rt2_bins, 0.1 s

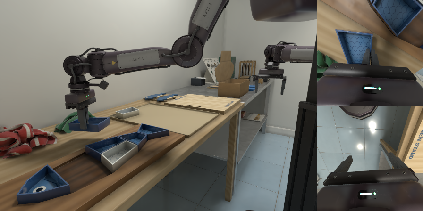R 392 -245 109, 0 0 -100, 68 73 0, 110. L 235 685 79, 0 0 -100, -90 44 0, 3. Base. Camera -477 589 314, 94 -24 -25, -25 -97 -3

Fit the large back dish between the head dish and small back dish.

0 128 128 128 128 128 128 0 110 136 128 129 128 155 254 128 128 128
